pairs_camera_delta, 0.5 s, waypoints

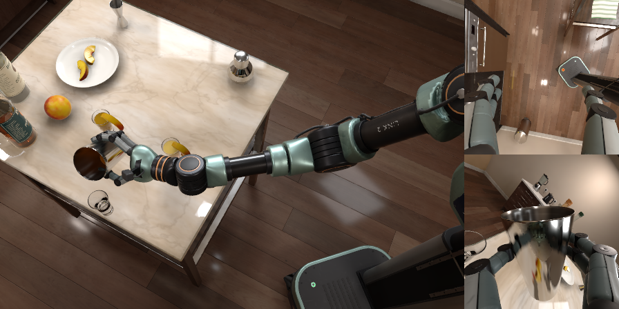R -311 1 939, -94 -19 27, 7 -91 -40, 66, tips 0 -44 145, 12 40 147, -12 39 147. L 338 460 365, -26 41 87, 39 -79 48, 126, tips 0 75 145, 12 -74 147, -12 -74 147. Camera 1039, 1 -43 -90

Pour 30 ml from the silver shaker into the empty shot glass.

R: position x=+0 y=+33 z=+41 rotation rx=+14.8 ry=+5.9 rz=-1.8 grip=-15 thumb thumb_x=+0 thumb_y=+34 thumb_z=-8 index index_x=+0 index_y=-30 index_z=-6 middle middle_x=+0 middle_y=-28 middle_z=-6 | L: position x=+0 y=+1 z=+0 rotation rx=+0.0 ry=-0.1 rz=+0.0
